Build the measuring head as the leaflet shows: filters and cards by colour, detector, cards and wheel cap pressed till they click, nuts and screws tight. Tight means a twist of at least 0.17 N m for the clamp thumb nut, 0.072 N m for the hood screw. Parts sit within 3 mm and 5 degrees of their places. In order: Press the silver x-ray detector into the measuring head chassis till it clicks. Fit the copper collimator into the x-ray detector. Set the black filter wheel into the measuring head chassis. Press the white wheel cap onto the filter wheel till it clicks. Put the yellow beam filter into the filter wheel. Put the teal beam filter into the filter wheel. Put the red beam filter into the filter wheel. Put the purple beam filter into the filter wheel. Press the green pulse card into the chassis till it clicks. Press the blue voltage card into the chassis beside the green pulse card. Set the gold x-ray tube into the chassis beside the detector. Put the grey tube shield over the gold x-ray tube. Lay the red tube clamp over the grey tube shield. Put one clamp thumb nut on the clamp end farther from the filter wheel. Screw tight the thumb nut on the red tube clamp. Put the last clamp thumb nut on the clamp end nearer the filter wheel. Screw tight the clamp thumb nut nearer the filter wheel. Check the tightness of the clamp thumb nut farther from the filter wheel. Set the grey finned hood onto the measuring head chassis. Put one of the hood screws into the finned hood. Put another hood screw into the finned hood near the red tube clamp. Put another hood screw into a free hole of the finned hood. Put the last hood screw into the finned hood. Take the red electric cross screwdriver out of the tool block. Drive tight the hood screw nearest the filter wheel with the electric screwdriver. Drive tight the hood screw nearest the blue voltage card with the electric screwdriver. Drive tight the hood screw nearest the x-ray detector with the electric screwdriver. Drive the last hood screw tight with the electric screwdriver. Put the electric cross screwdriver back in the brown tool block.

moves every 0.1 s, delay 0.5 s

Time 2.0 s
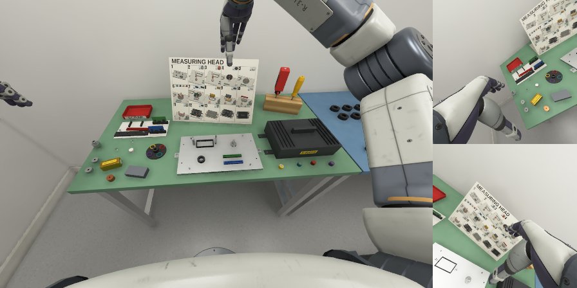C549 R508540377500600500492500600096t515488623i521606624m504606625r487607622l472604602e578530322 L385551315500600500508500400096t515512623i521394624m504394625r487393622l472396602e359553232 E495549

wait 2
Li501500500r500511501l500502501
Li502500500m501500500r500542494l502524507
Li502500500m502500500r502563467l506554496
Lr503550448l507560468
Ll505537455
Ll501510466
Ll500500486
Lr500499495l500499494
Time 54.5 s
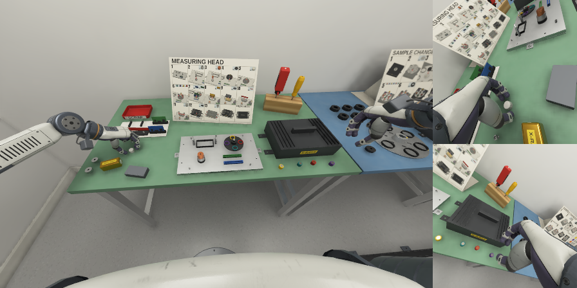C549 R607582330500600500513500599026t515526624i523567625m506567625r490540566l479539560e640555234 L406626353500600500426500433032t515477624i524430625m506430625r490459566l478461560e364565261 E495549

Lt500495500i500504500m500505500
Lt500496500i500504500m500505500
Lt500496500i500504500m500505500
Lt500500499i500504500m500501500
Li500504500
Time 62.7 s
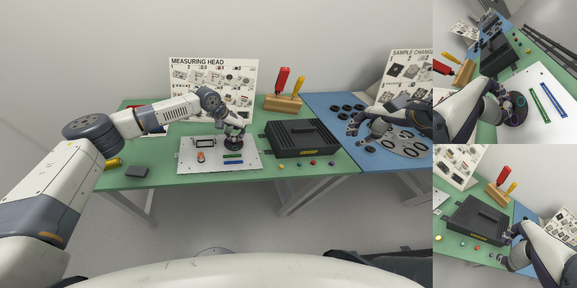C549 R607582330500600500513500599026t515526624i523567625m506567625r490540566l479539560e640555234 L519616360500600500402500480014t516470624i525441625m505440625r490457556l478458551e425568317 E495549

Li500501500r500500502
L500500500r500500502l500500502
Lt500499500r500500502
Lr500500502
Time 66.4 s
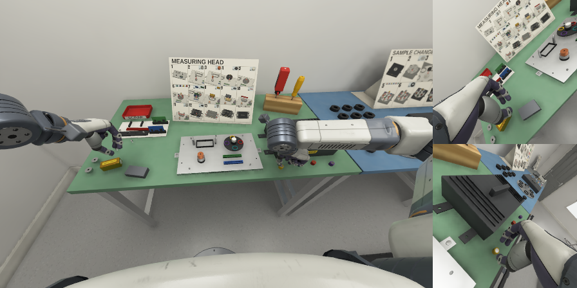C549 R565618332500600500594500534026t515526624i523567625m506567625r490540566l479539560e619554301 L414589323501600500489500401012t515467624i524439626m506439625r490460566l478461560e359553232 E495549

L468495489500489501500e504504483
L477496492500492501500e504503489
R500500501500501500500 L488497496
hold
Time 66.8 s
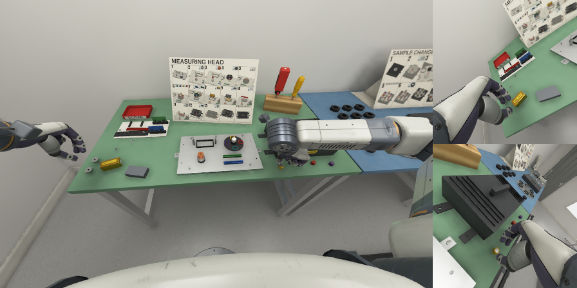C549 R565618332500600500594500534026t515526624i523567625m506567625r490540566l479539560e619554302 L390585315501600500517500401012t515467624i524439626m506439625r490460566l478461560e361554216 E495549

hold
hold
R500506500
R500512500500499500500
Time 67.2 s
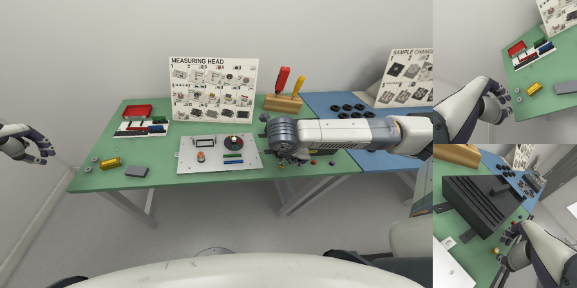C549 R565617332500600500594500534026t515526624i523567625m506567625r490540566l479539560e619554302 L380582311500600500529500404012t515467624i524439626m506439625r490460566l478461560e362555211 E495549

R500515500
R499514500
R500511500
R500507500
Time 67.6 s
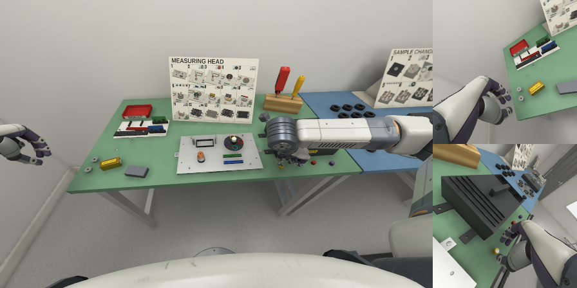C549 R565618332500600500594500533026t515526624i523567625m506567625r490540566l479539560e619555302 L380582311500600500529500404012t515467624i524439626m506439625r490460566l478461560e362555211 E495549

R500504500
hold
hold
Rt500504500i500496500m500496500
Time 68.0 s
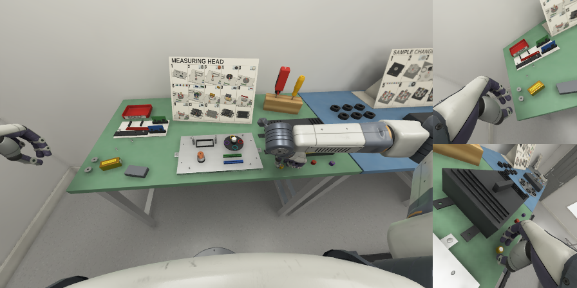C549 R565623332500600500594500534026t515526624i523567625m506567625r490540566l479539560e618557302 L380582311500600500529500404012t515467624i524439626m506439625r490460566l478461560e362555211 E495549

hold
Rt500504500i500496500m500496500
Rt500503500i500496500m500496500
Rt500503500i500496500m500496500
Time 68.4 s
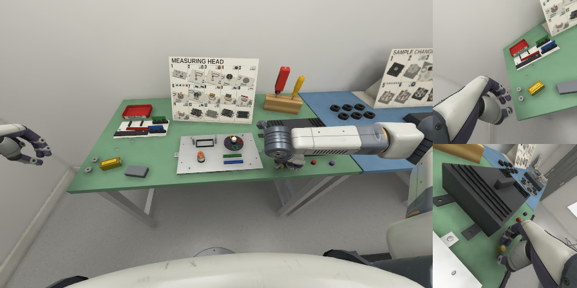C549 R565625332500600500594500534026t515527624i523567625m506567625r490540566l479539560e618558302 L380582311500600500529500404012t515467624i524439626m506439625r490460566l478461560e362555211 E495549

Rt500503500i500496500m500495500
Rt500504500i500496500m500495500
Rt500499500i500496500m501500500
Rt500501500i500499500m500499500
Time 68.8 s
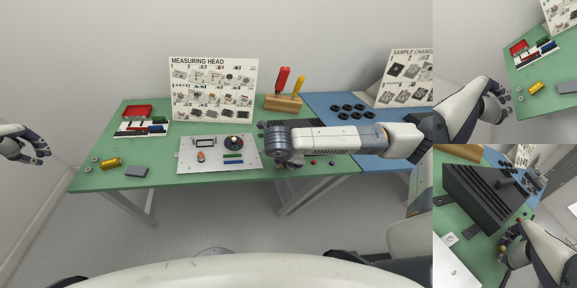C549 R565625332500600500594500534015t515531624i523561625m506562625r490540566l479539560e618558302 L380582311500600500529500404012t515467624i524439626m506439625r490460566l478461560e362555211 E495549

Rt500506498i500499499m500497498r500501499l500500499
R500499500r500500497l500500497
R500496500m500497499
R500492500t500505499r500500497l500500497
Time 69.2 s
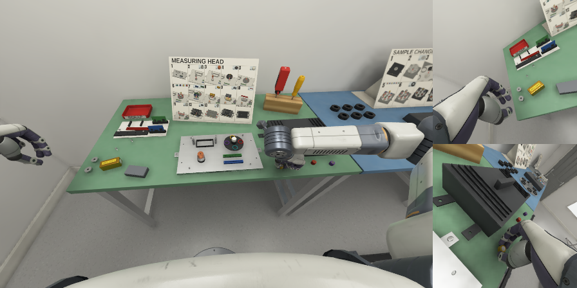C549 R565625332500600500594500534012t515532625i524558626m506559626r490540566l479539560e618558302 L380582311500600500529500404012t515467624i524439626m506439625r490460566l478461560e362555211 E495549

R500488500i499498500e500491500
R500485500t500504499r500501498l500501498e501485500
R500484499e500481500 Le500501499
R500486499e500482500
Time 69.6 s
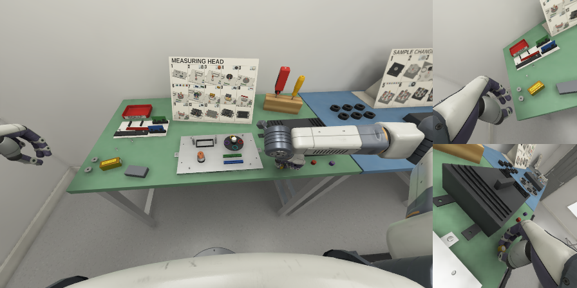C549 R565624332500600500594500534011t515533624i524558625m506559625r490540564l479539558e618557302 L380582311500600500529500404012t515467624i524439626m506439625r490460566l478461560e362555211 E495549

R500491500499500500500e499490500
Rt501505499r499501499e500495500
hold
Rl500500499
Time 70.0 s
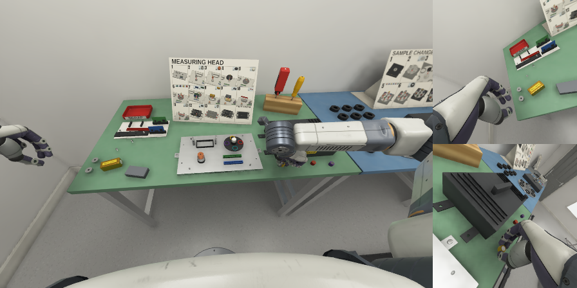C549 R565618332500600500594500534011t515533624i523558626m506559626r491541561l479540555e618552302 L380583311500600500529500404012t515467624i524439626m506439625r490460566l478461560e362554211 E495549

R500498500t500506499r500500499
R499491500e499491500
R498484502i500497499m500496499e496481501
R490478508500498500500e490473506
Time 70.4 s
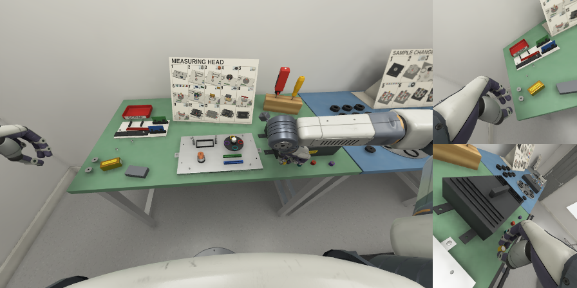C549 R565616332500600500594500534011t516533624i523558626m506559626r490541561l479540555e618549302 L380583311500600500529500404012t515467624i524439626m506439625r490460566l478461560e362555211 E495549

R480477515500495500500e479467513
R469485523500492500500e471471520
R462495529500491500500e465484525
R459500532500491500500e463494526
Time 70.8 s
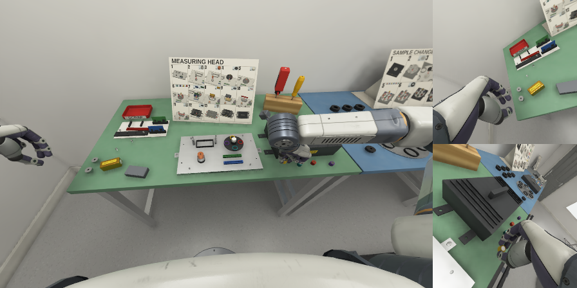C549 R565613332500600500594500534010t516533625i524558626m507559626r490541560l478540554e617545302 L380583311500600500529500404012t515467624i524439626m506439625r490460566l478461560e362555211 E495549

R459501532500490500500e462498524
R459501532500490500500e464499521 L500500500
R458500532501490500500e464501519
R459500531501490501500e464502516
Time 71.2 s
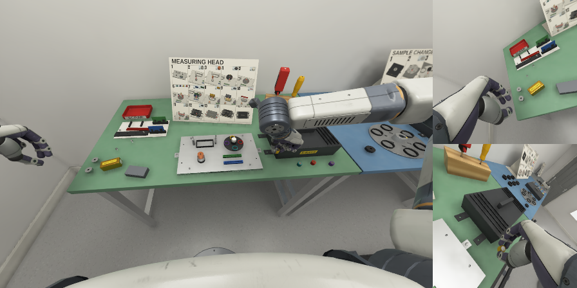C549 R553606342500600500590500543010t516533625i524558625m507558626r490541560l478540554e606535310 L380583311500600500529500404012t515467624i524439626m506439625r490460566l478461560e362555211 E495549

R460502531501490501500e464504514
R465509527500491500500e468507512
R473516521500493500500
R485520512
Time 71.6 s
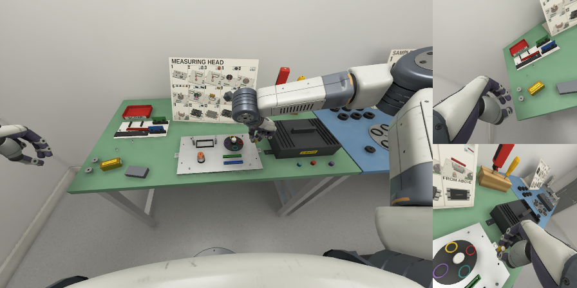C549 R535607355501600499583500556010t516533625i524558625m507558626r490541560l478540554e589534320 L380583311500600500529500404012t515467624i524439626m506439625r490460566l478461560e362555211 E495549

R495519505501499501500
R500512501
hold
hold
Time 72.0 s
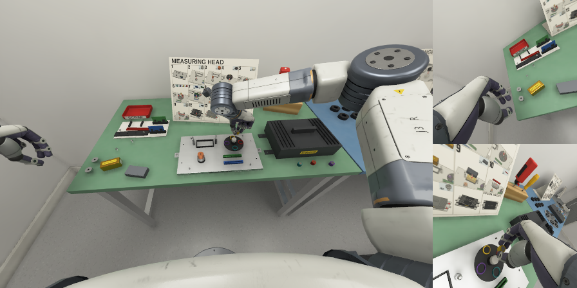C549 R520610367501600499575500566010t516533625i524558625m507558626r490541560l478540554e575537325 L380583311500600500529500404012t515467624i524439626m506439625r490460566l478461560e362555211 E495549

hold
R500503500
R499506500501499500500
R499507500
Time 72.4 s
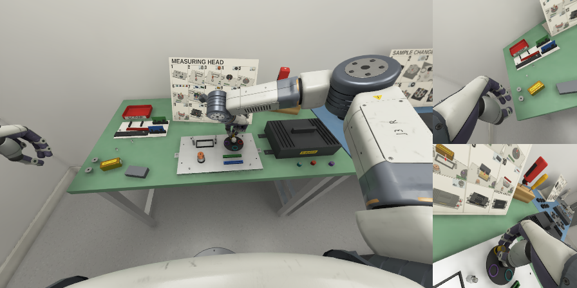C549 R518615368500600500575500567010t516533625i524558625m507558626r490541560l478540554e574540326 L380583311500600500529500404012t515467624i524439626m506439625r490460566l478461560e362555211 E495549

R500505500
R500504500
R500504500
hold
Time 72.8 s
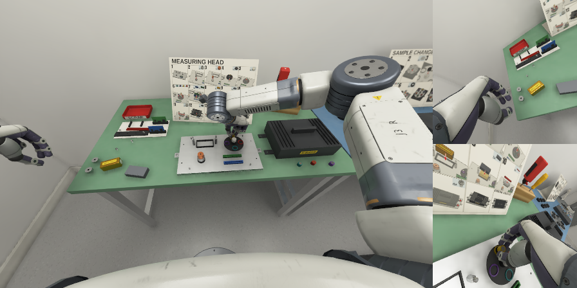C549 R518617368500600500574500567010t516533625i524558625m507558626r490541560l478540554e574541326 L380583311500600500529500404012t515467624i524439626m506439625r490460566l478461560e362555211 E495549

hold
R501500500
R502500500t500505499i500499500m499497499
R502500500t500502500m500499500
